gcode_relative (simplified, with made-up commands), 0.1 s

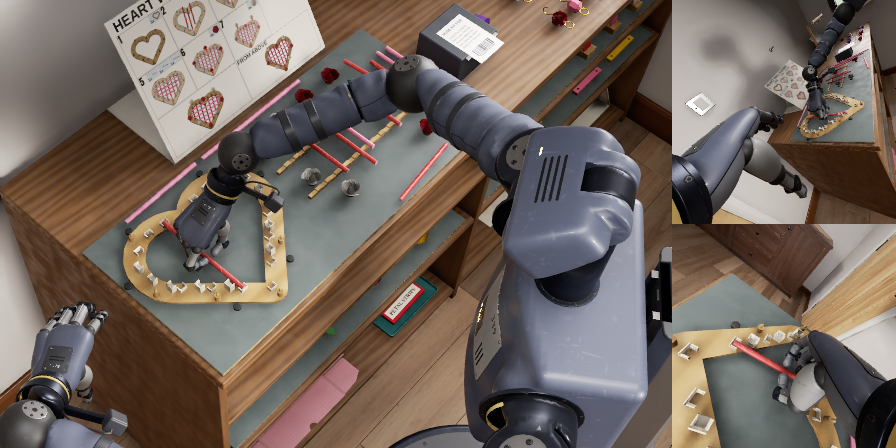R 572 -253 13, -3 2 -100, 57 82 0, 4, tips 18 33 104, 19 59 105, 6 45 62, -10 43 56, -22 42 51. L 661 70 247, -3 -40 -91, -5 91 -40, 96, tips 15 12 123, 21 -106 124, 4 -106 125, -13 -107 122, -28 -104 102. Camera 297 711 1621, 3 -56 -83, -99 -14 5

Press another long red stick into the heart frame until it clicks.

T1 G91 G1 X-8.5 Y-13.5 Z7.7 A0.0 B0.1 C0.5 S5.3
T1 M100 (thumb) 0.0 -1.0 -0.2
T1 M100 (middle) 0.0 -1.0 3.0
T1 M100 (little) -1.0 0.0 0.0
